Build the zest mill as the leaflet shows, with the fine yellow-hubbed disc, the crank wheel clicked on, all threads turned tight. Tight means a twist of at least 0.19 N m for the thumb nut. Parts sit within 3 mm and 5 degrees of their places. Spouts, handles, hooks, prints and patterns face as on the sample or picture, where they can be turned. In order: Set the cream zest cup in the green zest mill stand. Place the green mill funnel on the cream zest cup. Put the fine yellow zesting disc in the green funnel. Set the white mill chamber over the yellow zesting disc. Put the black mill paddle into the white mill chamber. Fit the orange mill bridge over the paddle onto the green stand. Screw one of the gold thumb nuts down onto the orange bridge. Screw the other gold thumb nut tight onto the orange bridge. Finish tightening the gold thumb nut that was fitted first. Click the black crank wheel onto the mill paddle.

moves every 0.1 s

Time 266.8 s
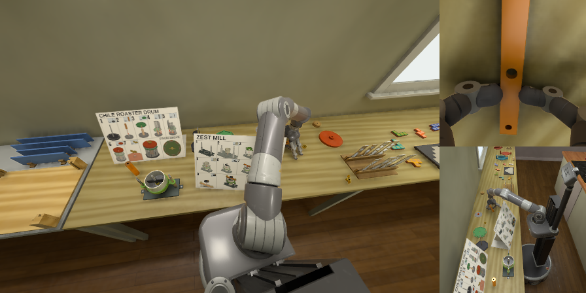C552 R618705416501600500553499415017t500477657i530618663m500517659r470619661e551588362 E484552

Rt500517492i500492506r500492506
Ri500493505r500492506
Rm500474484r500492505
R497496501501499502500i500494504r500492505
R495482501502497502500r500492505
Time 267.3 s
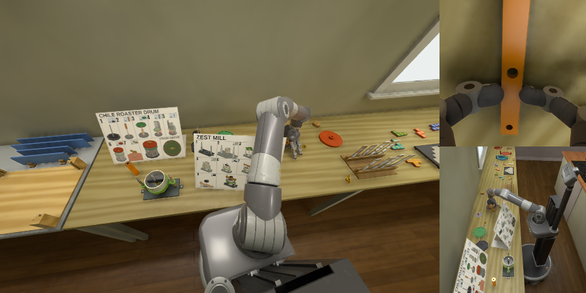C552 R618704416501600498553498415016t500478657i530610668m500517660r470611667e550588362 E484552

R488469500502493501500r500492505
R476460496501488501500r500492505
R464461494500485501500i500504497r500492505
R458466495500484500500r500491504
R455470494500484500500
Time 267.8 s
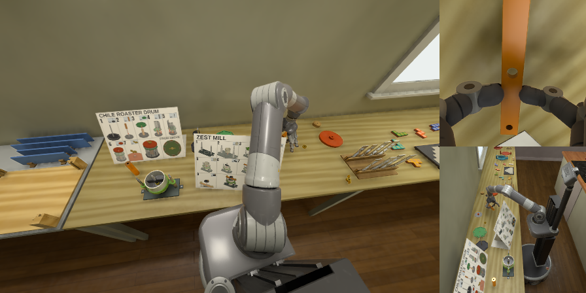C552 R603686414501600501571500430016t500478657i530602674m500517660r470599675e539569354 E484552

R453472493499484500500
R453472493499484500500
R453473494499484500500
R453473493499484500500
R453473493499484500500
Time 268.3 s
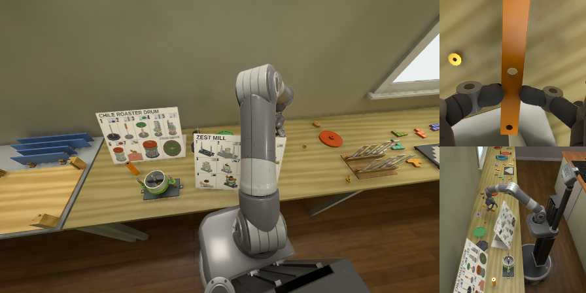C552 R577670411501600501589500455016t500478657i530602674m500517660r470595676e524552342 E484552

R453473493500484501500
R453473493500485501500
R454473492499485500500
R453473492499484500500
R453473491499484500500
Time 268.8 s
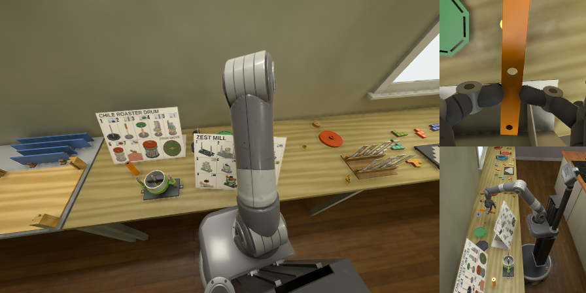C552 R550656407501600501599500484016t500478657i530602674m500517660r470595676e515540326 E484552

R453473490500484500500
R454474490500484500500
R454473490499485500500
R454473489499485501500
R454474488499484501500
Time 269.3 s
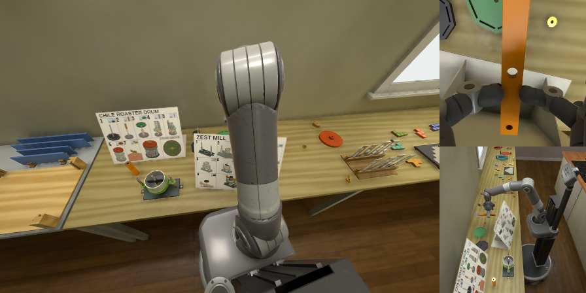C552 R524641402500600502599499514016t500478657i530602674m500517660r470595676e512531311 E484552

R455474486500484500500
R454476485500484500500
R453478484499485501500
R452481484499485501500
R452484483500484500500
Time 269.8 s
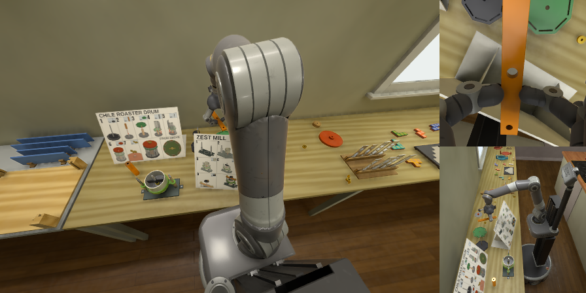C552 R498628394500600502590499544016t500478657i530602674m500517660r470595676e512527300 E484552

R451487481500484500500
R451490478500485501500
R451493478500485501500
R452496477500484500500
R452499476499484500500
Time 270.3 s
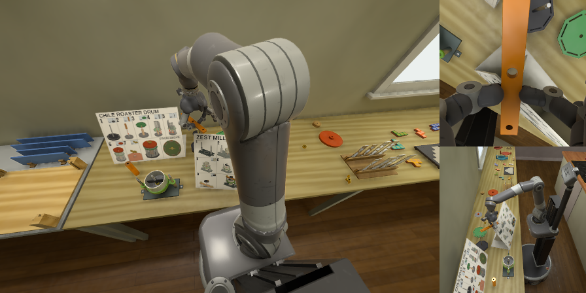C552 R470623382500600502572499569016t500478657i530602674m500517660r470595676e509526294 E484552

R452500475499485501500
R453501475500484501500
R454503473500484501500
R454507473500485501500
R455512473500485501500
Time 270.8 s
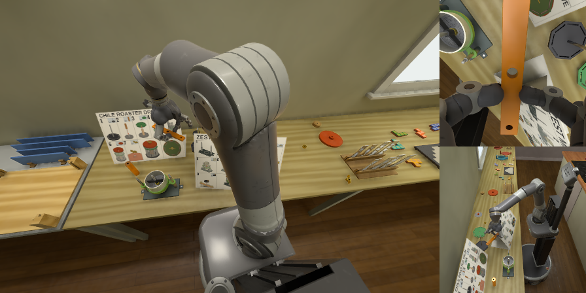C552 R443625368499600502548499588016t500478657i530602674m500517660r470595676e503527293 E484552

R457517473500484501500
R459522474500484501500e479507500
R462527475500484501500
R464532477500484501500
R467535478500485501500
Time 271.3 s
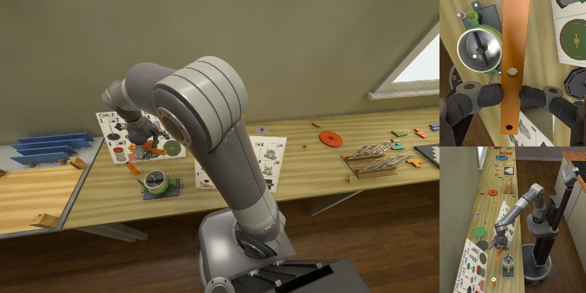C552 R420638354498600501519500598016t500478657i530602674m500517660r470595676e492532295 E484552

R469537480500485501500
R469539481500485501500
R472536482500486501500
R478529486500489501500
R486518491500492501500
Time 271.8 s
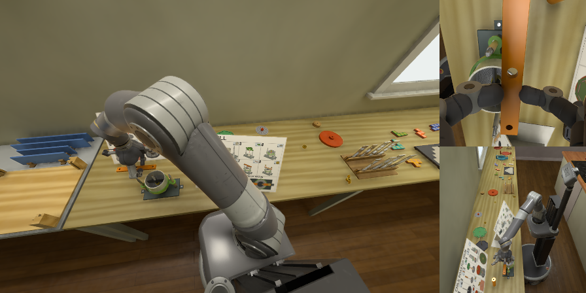C552 R404658344498600500492500600016t500478657i530602674m500517660r470595676e478540298 E484552

R495507497
R500501500
Rm500473483r500500501
hold
hold
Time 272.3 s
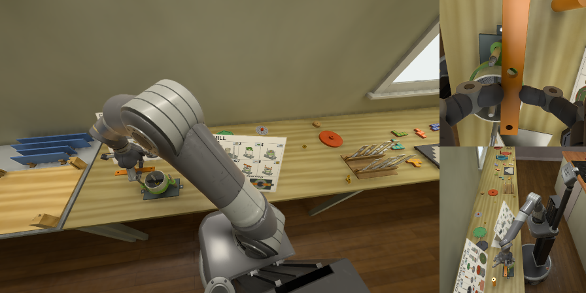C552 R402660343497600500488500599016t500478657i530602674m500517660r470595676e477541299 E484552

R512500498
R525500495500500501500
R534500493
R537500492
R532501493
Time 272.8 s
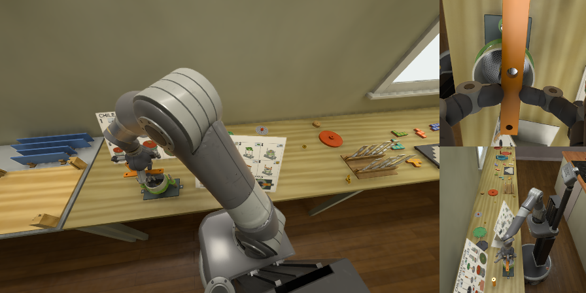C552 R416661340496600500488499599016t500478657i530602674m500517660r470595677e486535296 E484552

R525501494500500500500
R514501497
R504501500
R500502500
R499503500
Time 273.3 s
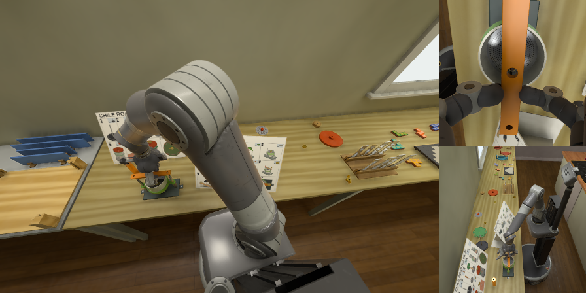C552 R423662338496600500488499599016t500478657i530602674m500517660r470595677e490532294 E484552

R500504500
R500505500
hold
hold
R501499500
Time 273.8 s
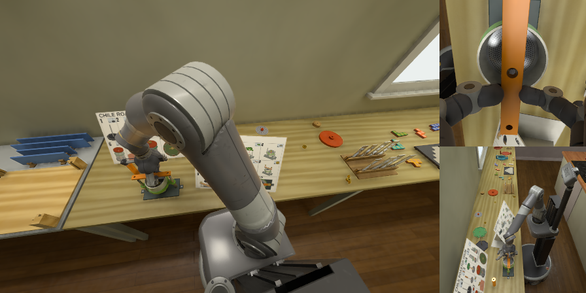C552 R423664338496600500488499599016t500478657i530602674m500517660r470595677e489533295 E484552

hold
hold
R500500500
R501501500500501500500
hold
R500502500
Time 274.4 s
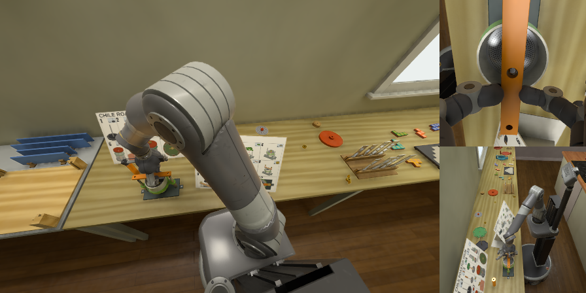C552 R423664338496600500489499599016t500478657i530602674m500517660r470595677e489533295 E484552

R500502500
R500502500
hold
R500501500
hold
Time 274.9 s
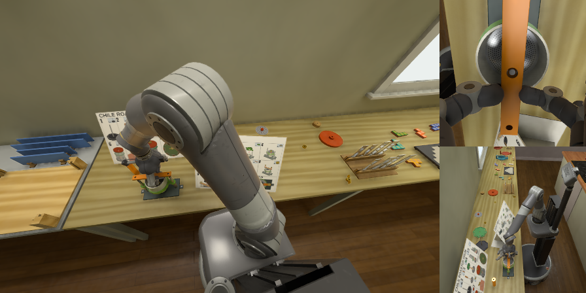C552 R423665339496600500489499599016t500478657i530602674m500517660r470595677e488533295 E484552

hold
R501504500
R501508500
R500510500
R500509500500500501500
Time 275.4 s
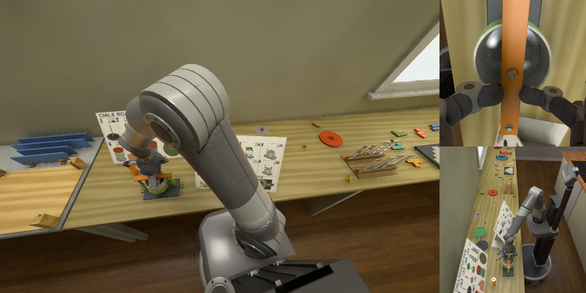C552 R423668339496600500489499599016t500478657i530602674m500517660r470595677e487534296 E484552

R500505500
hold
hold
Rt500512494i500505497m500479487
Rt500504498i500502499m500492496
Rt500499500i500501500m500501500
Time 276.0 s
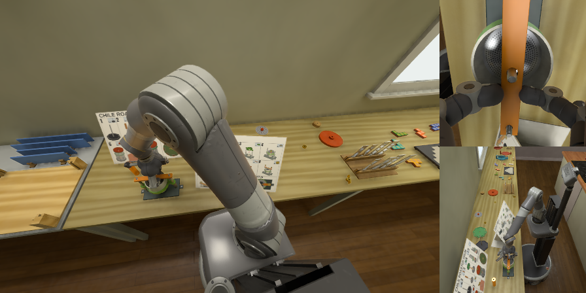C552 R423670339496600500489499599017t500477657i530603674m500517660r470595677e487535297 E484552

Rt500498500m500502500
Rt500497500m500503500
Rt500496500m500503500
Rt500492501i500511493m500508500r500514492
Rt500496500i500513491m500506500r500517491
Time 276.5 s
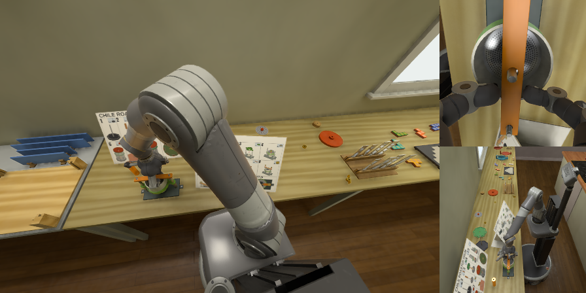C552 R423670339496600500489499599027t500472658i530605672m500523660r470598675e487535297 E484552

Rr500519489
Ri500506496r500514490
Ri500513489r500507494
Ri500511491r500505496
Rt500501501i500508493r500504497
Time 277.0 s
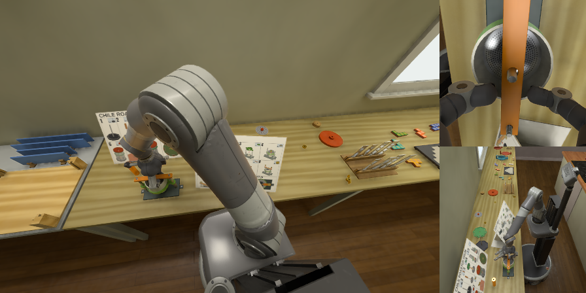C552 R423670339496600500489499599033t500470657i530621660m500527660r470616665e487535297 E484552

Rr500505496
Rr500505496
R500499500r500505495
R500492500
R500483500r500505496
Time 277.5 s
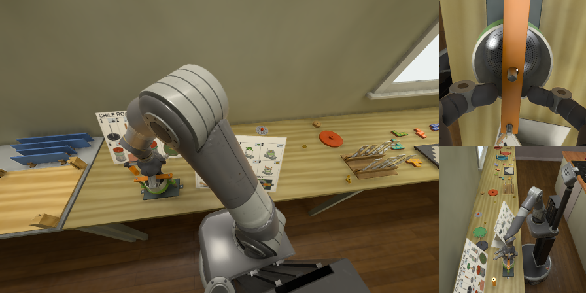C552 R423668339496600500489499599033t500471658i530624657m500527660r470620661e487534296 E484552

R501476500
R501473500
R500478500500500497500
R499487500500500495500
R499495500r500502498
